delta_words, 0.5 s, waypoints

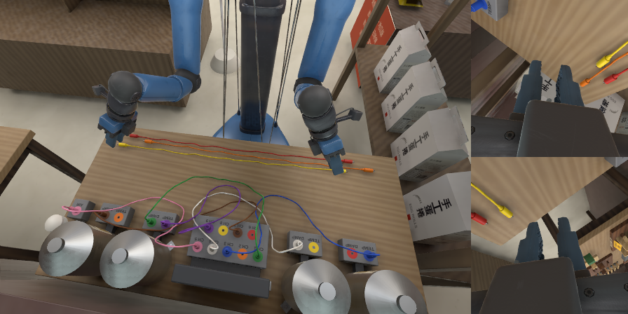R -390 581 382, -51 85 -13, -37 -36 -86, 20. L 281 583 283, 45 80 -39, -2 45 90, 20. Base. Camera 1541, -1 88 48, 100 2 0

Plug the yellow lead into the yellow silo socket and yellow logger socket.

R left 45 down 65 away 64 tipaway 22 ccw 8 tipleft 12 L right 66 down 61 away 52 tipaway 20 cw 4 tipright 19 B500500500
